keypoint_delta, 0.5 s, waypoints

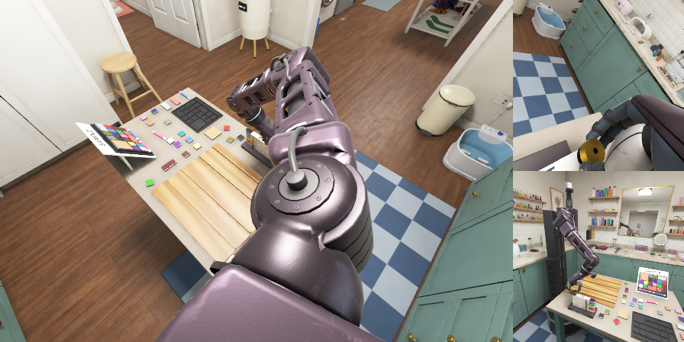R 51 608 532, 0 100 -1, 98 0 -19, 18, tips 12 23 104, 20 54 106, 5 54 105, -9 35 48, -18 34 43. Base. Head -64 56. Camera 706, 0 83 56, 100 0 0

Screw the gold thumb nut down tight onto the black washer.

R499501501516499500487499505t502507498i499496499m500497499r500501499l500501499 B500500500 E500500
